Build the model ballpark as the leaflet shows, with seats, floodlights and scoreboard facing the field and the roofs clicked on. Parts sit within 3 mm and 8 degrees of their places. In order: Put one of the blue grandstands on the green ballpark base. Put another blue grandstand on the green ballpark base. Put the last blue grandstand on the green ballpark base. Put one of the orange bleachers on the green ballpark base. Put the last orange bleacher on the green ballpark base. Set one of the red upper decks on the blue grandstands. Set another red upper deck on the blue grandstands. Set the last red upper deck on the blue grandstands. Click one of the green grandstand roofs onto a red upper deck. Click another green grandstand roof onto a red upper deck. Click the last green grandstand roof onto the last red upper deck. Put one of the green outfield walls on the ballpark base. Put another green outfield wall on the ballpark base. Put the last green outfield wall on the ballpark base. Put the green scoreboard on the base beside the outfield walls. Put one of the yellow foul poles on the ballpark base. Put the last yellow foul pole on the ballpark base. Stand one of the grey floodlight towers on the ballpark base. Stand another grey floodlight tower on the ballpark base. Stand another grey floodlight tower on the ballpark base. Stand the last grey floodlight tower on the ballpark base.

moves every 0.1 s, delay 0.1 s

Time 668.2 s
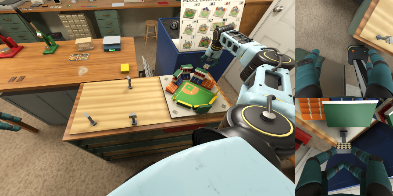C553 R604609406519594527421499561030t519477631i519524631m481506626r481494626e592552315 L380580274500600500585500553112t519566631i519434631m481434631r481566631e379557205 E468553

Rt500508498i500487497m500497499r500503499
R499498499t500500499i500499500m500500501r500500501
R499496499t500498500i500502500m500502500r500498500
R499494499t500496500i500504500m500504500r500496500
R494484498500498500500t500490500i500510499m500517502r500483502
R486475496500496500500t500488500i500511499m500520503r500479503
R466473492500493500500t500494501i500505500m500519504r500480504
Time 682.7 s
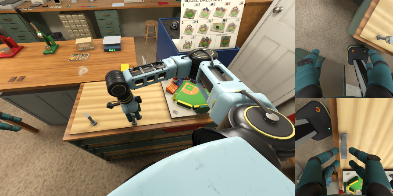C553 R487616312521598503486500599021t519481631i519518631m481520631r481483631e549558331 L380580274500600500585500553112t519566631i519434631m481434631r481566631e380557205 E468553

Rt500504500i500495500m500496500r500505500
Rt500504500i500495500m500496500r500505500
Rt500504500i500495500m500496500r500505500
Rt500499500i500501500m500496500r500505500
Rm500502501r500506500
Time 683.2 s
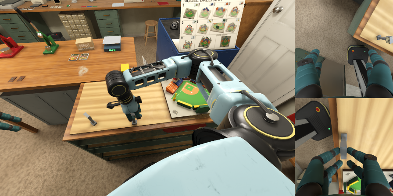C553 R487616312521598503486500599011t519486631i519513632m481514631r481490631e549558331 L380580274500600500585500553112t519566631i519434631m481434631r481566631e380557205 E468553

Rt500503499i500494498m500497499r500504498
Rt500510497i500485494m500489495r500511494
Rt500515495i500477490m500481491r500517490
Rt500515493i500477488m500481490r500517489
Ri500477488
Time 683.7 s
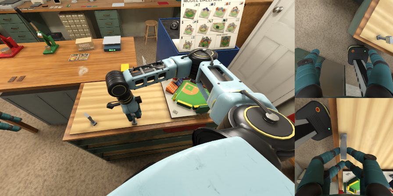C553 R487616312521598503486500599009t519487631i519512631m481509629r481497629e549558331 L380580274500600500585500553112t519566631i519434631m481434631r481566631e380557205 E468553

R501500500r500515491
R502500500t500514494r500515491
hold
hold
hold
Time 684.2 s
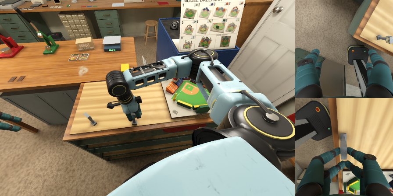C553 R487616312521598503486500599008t519488630i519512631m481509629r481498628e549558331 L380580274500600500585500553112t519566631i519434631m481434631r481566631e380557205 E468553

R503487500500502500500
R506472501500506500500
R518458503500513500500e518482501
R533453505500519500500e534471499 Le500499502
R549455508500526500500e552471494
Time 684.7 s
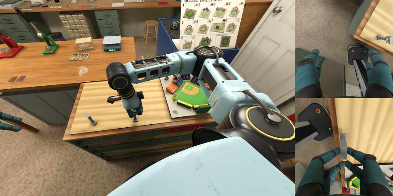C553 R490607313521598501494500600008t519488630i519512631m481509629r481498628e552555331 L380581274500600500585500553112t519566631i519434631m481434631r481566631e380557205 E468553

R561462509500530500500e565478486 Le500499500
R569471511500535499500e574487477
R573479511499537499500
R574485511499540499500
R574489511499541499500
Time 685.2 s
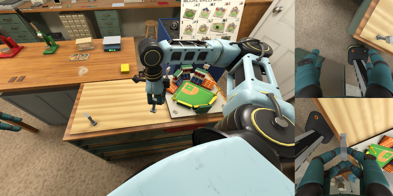C553 R518593317517598491544500590008t519488630i519512631m481509629r481498628e585547320 L380580274500600500585500553112t519566631i519434631m481434631r481566631e380556205 E468553

R574492511500543499500
R574495511500543498500
R574497511500544498500
R574498511499544498500
R574499511500544499500
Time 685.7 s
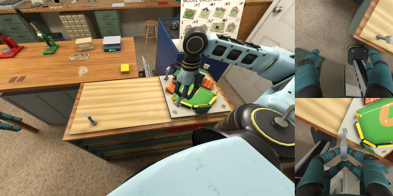C553 R548591322509598482588501548008t519488630i519512631m481509629r481498628e609547294 L380580275500600500585500553112t519566631i519434631m481434631r481566631e379556205 E468553

R574501510500543499500
R574502510500543499500e516489443
R575503510500542499500e510480449
R576504511500541498500
R577505511500539498500
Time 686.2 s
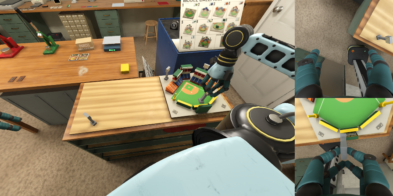C553 R574591327497598479600502495008t519488630i519512631m481509629r481498628e615544275 L380580275500600500585500553112t519566631i519434631m481434631r481566631e379556205 E468553

R577509511500536498500
R576514510501533498500
R569521509501528498500e501502491
R558526507501523498500e501505498
R539530504501516499500
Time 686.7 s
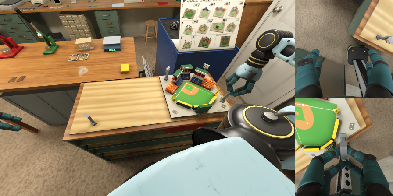C553 R604597332488598482586501449008t519488630i519512631m481509629r481498628e616540265 L380581275500600500585500553112t519566631i519434631m481434631r481566631e379557205 E468553

R522531501500510499500
R510522500
hold
R501504499
R500501498501500499500
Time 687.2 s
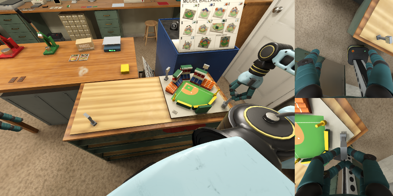C553 R612607333487598483579500439008t519488630i519512631m481509629r481498628e616543266 L380581275500600500585500553112t519566631i519434631m481434631r481566631e379557205 E468553

hold
hold
R500499499
hold
hold
R499499499
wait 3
R500503499499500499500
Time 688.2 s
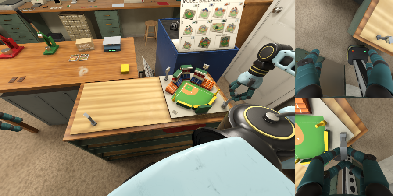C553 R612607333487598483579500439008t519488630i519512631m481509629r481498628e616542266 L380581275500600500585500553112t519566631i519434631m481434631r481566631e379557205 E468553

R500508499
R500509499499500498500
R501508499
R501507499
R500507499
